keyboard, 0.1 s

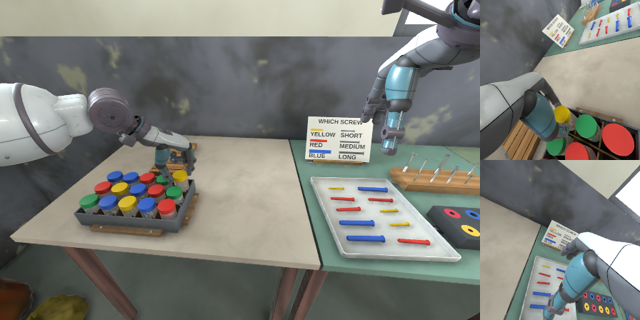R 269 150 341, 0 100 0, 32 0 95, 119, tips 21 -14 152, 30 130 154, 6 130 155. L -188 364 475, 0 100 -1, -77 -1 -64, 23, tips 22 -27 153, 23 -86 155, 9 -55 79. Camera 456, 0 55 84, 100 0 0

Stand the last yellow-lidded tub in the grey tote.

L> f4 x15
